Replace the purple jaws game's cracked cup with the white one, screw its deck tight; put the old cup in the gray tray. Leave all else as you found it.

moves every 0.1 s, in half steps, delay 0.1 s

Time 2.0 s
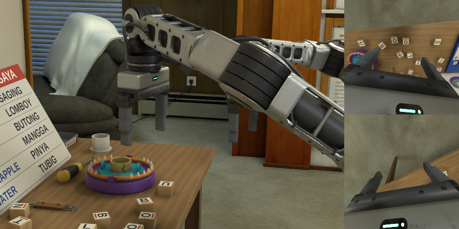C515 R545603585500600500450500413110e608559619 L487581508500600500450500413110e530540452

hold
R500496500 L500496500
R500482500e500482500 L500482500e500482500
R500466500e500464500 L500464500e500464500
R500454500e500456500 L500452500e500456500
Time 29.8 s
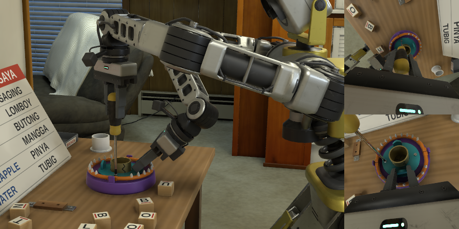C515 R478622579428567514519500598026e501549632 L466587570499600498420500560032e506537511

L500504500499382498500e504488507
L502504499499382498500
L502504499499382498500e505486506
L500504500499384498500
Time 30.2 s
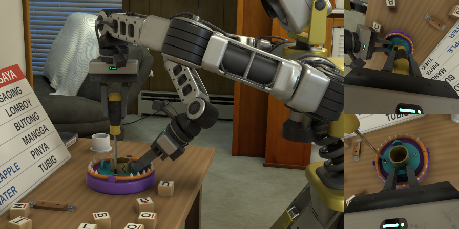C515 R478622579428567514519500598026e501549632 L466587570501600498403500476032e507534512

L500504500499384498500e505486506
L500504500499382498500
L502504499499382498500e507486502
L500504500499382498500
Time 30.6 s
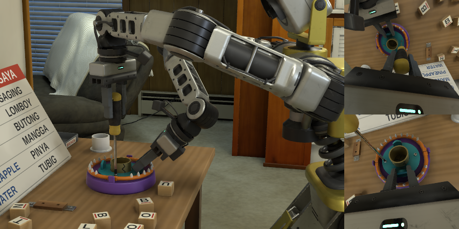C515 R478622579428567514519500598026e501549632 L466587570502600500457500410032e508531513

L500504500500382500500e510480502
L500504500500384500500
L500504500500384500500
L500504500500384500500e509478505
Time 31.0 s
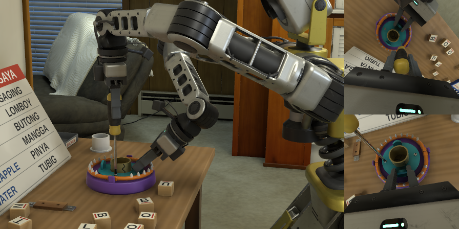C515 R478622579428567514519500598026e501549632 L466587570501600501543501410032e510528513

L500504500500384500500
L500504500500384500500e513476510
L498504501499384498500
L498504501499382498500e514476517
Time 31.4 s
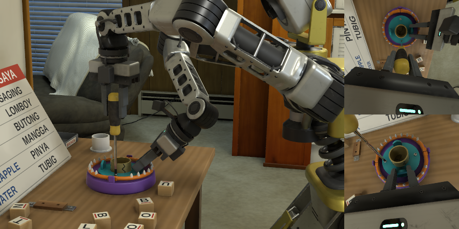C515 R478622579428567514519500598026e501549632 L466587570500600502597501476032e513522515

L500504500500390500500
L500504500500432500500
hold
hold
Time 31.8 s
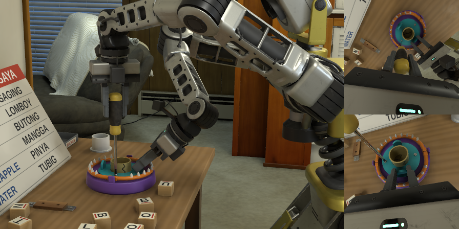C515 R478622579428567514519500598026e501549632 L466587570499600502596501528032e515519517

L500504500500500500500
hold
L500504500500502500500
L500500500500514500500
L500496500500532500500e499502498
L500496500500564500500
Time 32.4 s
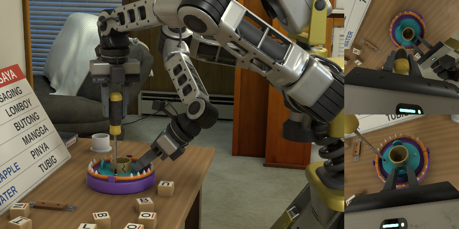C515 R478622579428567514519500598026e501549632 L466586570499600502599501516032e515519516

L500496500500594500500e488518489
L499500498500606500500
L500500500500608500500e488522492
L500500500500608500500
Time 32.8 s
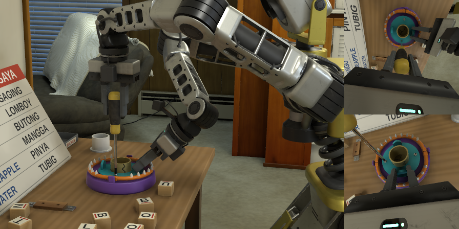C515 R478622579428568514519500598026e501549632 L466586570501600502583501444032e512524514

L500498500500610500500e489520496
L499500498500610500500
L500500500500608500500e490518498
L500500500500608500500
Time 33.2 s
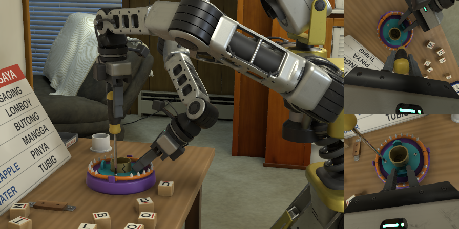C515 R478622579428568514519500598026e501549632 L466586570502600501514501401032e510529513

L500500500500608500500e493514501
L499500498499608498500
L500500500500610500500
L500500500500610500500e493516498
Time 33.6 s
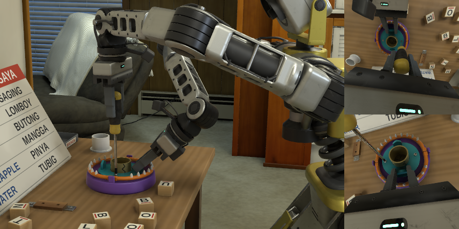C515 R478622579428568514519500598026e501549632 L466586570502600499436501423032e508533513

L500500500500608500500
L500500500500608500500e497508500
L499500498500610500500
L499500498500610500500
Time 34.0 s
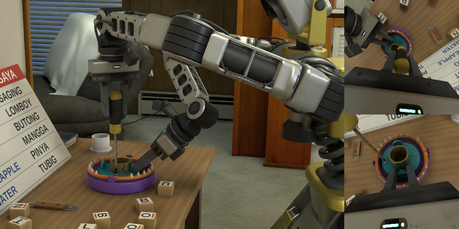C515 R478622579428568514519500598026e501549632 L466586570501600498401501485032e507535512

L500500500500608500500e496510495
L500500500500608500500
L500500500500610500500e498508494
L500502500500610500500
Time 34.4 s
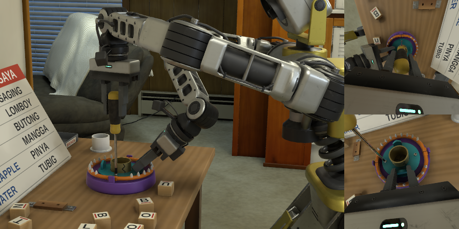C515 R478622579428568514519500598026e501549632 L466586570499600498422501563032e506538511

L500500500500604500500
L500504500500576500500e497508497
L498508501500536500500
L500506500500470500500
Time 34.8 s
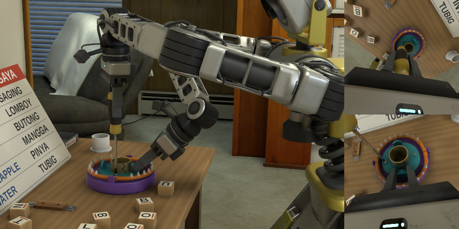C515 R478622579428568514519500598026e501549632 L466586570497600499477500597032e506540510

L500504500499414498500
L500504500499390498500e504486507
L502504499499384498500
L502504499500382500500
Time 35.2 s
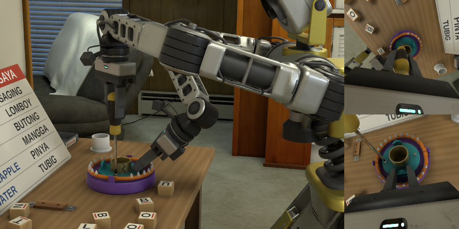C515 R478622579428568514519500598026e501549632 L466587570499600498417500556032e506537511

L502504499499382498500e505488506
L500504500499382498500
L500504500499384498500e505486506
L500504500499384498500
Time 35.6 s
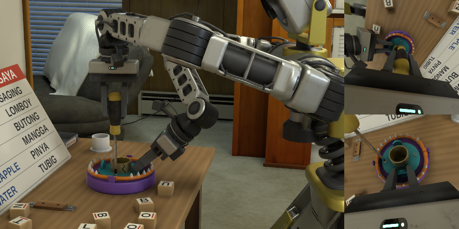C515 R478622579428568514519500598026e501549632 L466587570500600498402500482032e507535512

L500504500500382500500e505486503
L500504500500382500500
L500504500502384499500e506486501
L500504500502384499500
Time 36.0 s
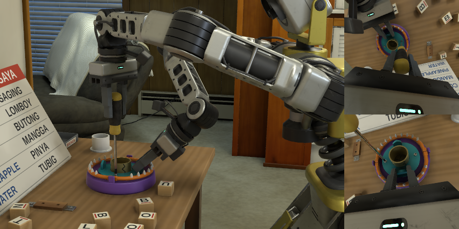C515 R478622579428567514519500598026e501549632 L466586570502600500461501408032e508531512

L501504502500384500500e508482504
L500504500499384498500
L500504500502382499500e508480504
L500504500500382500500
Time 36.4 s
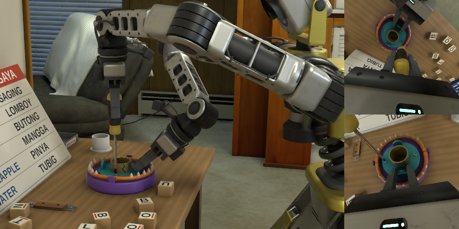C515 R478622579428567514519500598026e501549632 L466586570502600501537501407032e510527513

L500504500500384500500e509478508
L498504501500384500500
L498504501500384500500e513476513
L500504500500384500500
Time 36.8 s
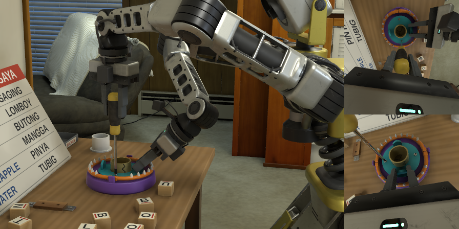C515 R478622579428567514519500598026e501549632 L466586570500600503595501470032e513522515

L500504500500392500500e514476517
L500504500500432500500
R500504500
hold
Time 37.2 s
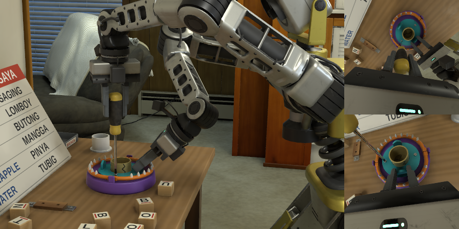C515 R478622579428567514519500598026e501549632 L466586570498600502595501532032e515519516

hold
L498500501499514498500
L498496501499532498500
L500496500500564500500
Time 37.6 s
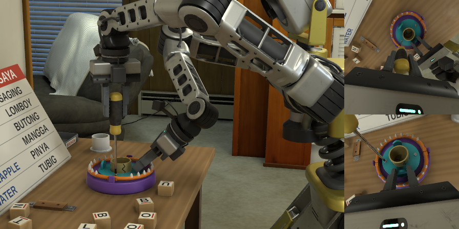C515 R478622579428568514519500598026e501549632 L466586570499600502598501521032e515520516

L502496499501594502500e490516485
L500500500500608500500
L500500500500610500500e486522493
L499500498502608499500
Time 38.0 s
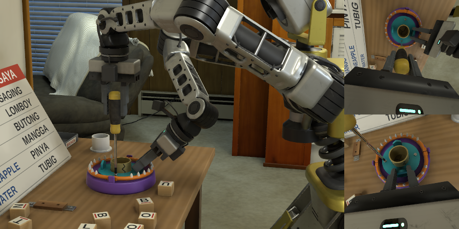C515 R478622579428568514519500598026e501549632 L466586570500600502590501456032e512524514

L500498500500608500500e489520496
L500500500500608500500
L500500500500608500500e490516500
L499500498500610500500
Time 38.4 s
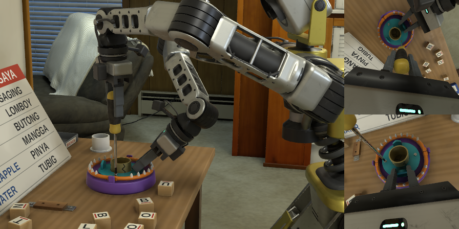C515 R478622579428568514519500598026e501549632 L466586570502600501519501402032e510529513

L500500500500610500500
L500502500500608500500e493516501
L500500500500608500500
L500500500500610500500e494512502
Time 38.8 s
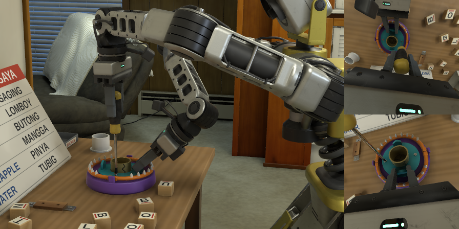C515 R478622579428568514519500598026e501549632 L466586570503600500448501414032e508533512

L499500498500610500500
L500500500500608500500
L500500500500608500500e496508498
L500500500500610500500
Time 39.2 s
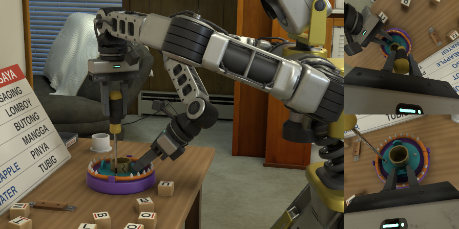C515 R478622579428568514519500598026e501549632 L466586570501600498402501481032e507535512

L498500501500610500500
L497502500500608500500e497510497
L499502498500608500500
L500498500500608500500
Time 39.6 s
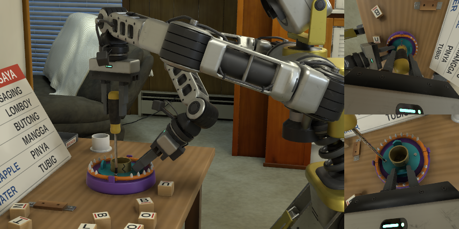C515 R478622579428568514519500598026e501549632 L466586570499600498426501567032e506538511

L500500500500604500500e498508494
L500504500500576500500
L500508500500536500500
L500506500500472500500
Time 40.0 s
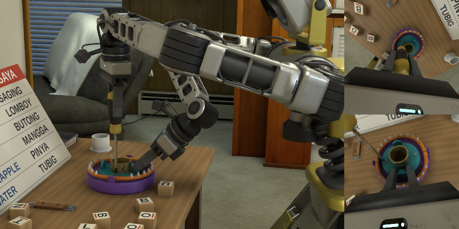C515 R478622579428568514519500598026e501549632 L466586570497600499473500596032e505540510

L500504500499414498500e504492505
L500504500499388498500
L500504500499384498500e504488507
L502504499499382498500
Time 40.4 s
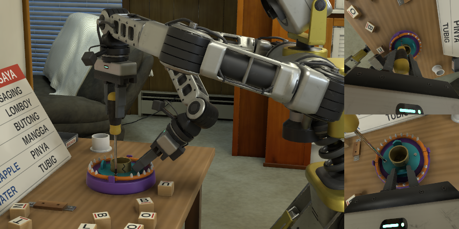C515 R478622579428568514519500598026e501549632 L466586570499600498421500562032e506538511

L502504499499382498500e504488507
L500504500499384498500
L500504500499384498500e505488506
L500504500499382498500
